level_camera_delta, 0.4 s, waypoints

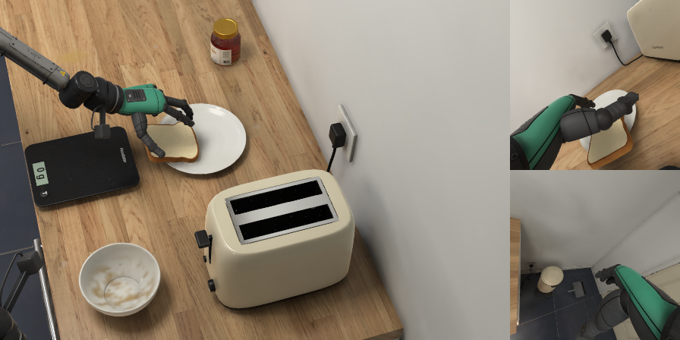R -214 1090 442, 0 100 0, 89 0 -46, 96, tips 15 -12 123, 21 106 124, 4 106 125, -13 107 122, -28 104 102. L -148 1373 1160, 29 95 9, -91 30 -29, 56, tips 105 -35 77, 23 -106 124, 6 -106 125, -10 -40 67, -21 -38 62. Camera 1442, 3 79 61, 100 -3 0

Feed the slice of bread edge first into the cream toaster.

R501500500 L501501500500500500501t496505507i500504501m500502500r500500500l500500499
